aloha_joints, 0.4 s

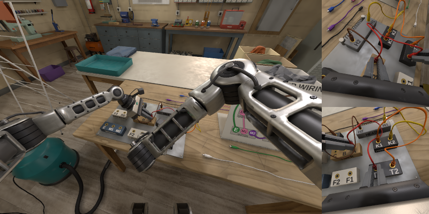R joints 89 -7 -123 111 47 -94 144, 368 12 856, 67 -18 -72, -26 -97 0, 11. L joints 57 35 -70 80 100 -59 -60, 491 60 854, 0 -68 -74, -100 0 0, 11. Torso joints 419. Base. Head 0 45. Camera 118 0 1295, 71 0 -70, 0 -100 0
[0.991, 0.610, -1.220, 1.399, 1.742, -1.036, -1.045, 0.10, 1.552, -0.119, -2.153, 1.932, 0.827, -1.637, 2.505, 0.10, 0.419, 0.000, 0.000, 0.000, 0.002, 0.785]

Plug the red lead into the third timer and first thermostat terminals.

[0.997, 0.611, -1.221, 1.408, 1.737, -1.045, -1.029, 0.23, 1.557, -0.101, -2.136, 1.939, 0.846, -1.616, 2.487, 0.24, 0.417, 0.000, 0.000, 0.000, 0.001, 0.785]
